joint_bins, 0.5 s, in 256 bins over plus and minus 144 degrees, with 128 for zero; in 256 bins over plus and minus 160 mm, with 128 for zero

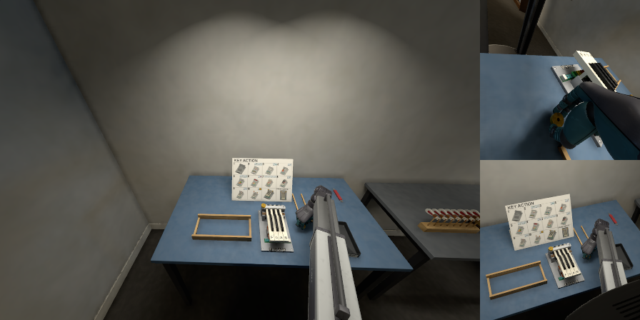R joints 22 79 213 21 -105 -140, 618 -182 31, 3 -7 -100, -47 88 -7, 19, tips 16 29 122, 23 62 123, 6 64 122, -8 29 64, -17 30 56. Torso joints 693. Base. Camera 43 173 872, 83 2 -56, 3 -100 0

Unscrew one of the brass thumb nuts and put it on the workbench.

128 127 130 128 129 128 11 128 128 128 128 128 128 128 128 128 128 128 128 128 128 128 128 128 128 128
